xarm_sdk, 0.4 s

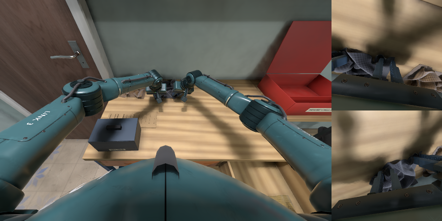R 672 -65 807, 41 33 -85, -16 94 29, 20. L 670 52 797, 43 0 -90, 0 100 -1, 19. Base. Head 0 49. Camera 107 0 1297, 66 0 -75, 0 -100 0
right.set_servo_cartesian([671.9, -65.4, 806.7, 161.0, 26.2, -179.1])
right.set_gripper_position(155)
left.set_servo_cartesian([669.7, 51.7, 796.6, -179.7, 25.4, -179.6])
left.set_gripper_position(149)
base.move(0.0, 0.0, 0.0)
head.move(-0.1, 48.8)

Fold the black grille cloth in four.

right.set_servo_cartesian([671.9, -65.4, 805.7, 161.0, 26.2, -179.2])
right.set_gripper_position(100)
left.set_servo_cartesian([669.9, 52.7, 794.6, -180.2, 24.9, -179.9])
left.set_gripper_position(99)
